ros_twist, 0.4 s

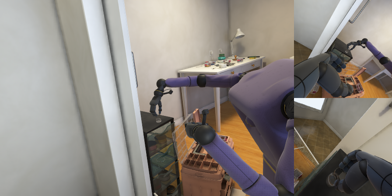R 757 -318 702, -1 -1 -100, 63 78 -1, 32, tips 17 16 105, 26 63 107, 7 63 107. L 544 101 772, -53 -81 -25, -85 49 20, 45, tips 16 -10 106, 26 -71 107, 7 -71 107. Camera 655 947 1142, 12 -96 -25, -99 -9 -13

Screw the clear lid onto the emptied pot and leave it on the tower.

right_twist: {linear: {x: -0.003, y: -0.005, z: -0.019}, angular: {x: 0.00, y: 0.00, z: 0.00}}
right_gripper: {position: 0.017}
right_thumb: {thumb_x: -0.004, thumb_y: 0.000, thumb_z: 0.001}
right_index: {index_x: 0.000, index_y: 0.000, index_z: 0.000}
right_middle: {middle_x: 0.000, middle_y: 0.000, middle_z: 0.000}
left_twist: {linear: {x: 0.000, y: 0.000, z: 0.000}, angular: {x: 0.00, y: 0.00, z: 0.00}}
left_gripper: {position: 0.045}
left_thumb: {thumb_x: 0.000, thumb_y: 0.000, thumb_z: 0.000}
left_index: {index_x: 0.000, index_y: 0.000, index_z: 0.000}
left_middle: {middle_x: 0.000, middle_y: 0.000, middle_z: 0.000}
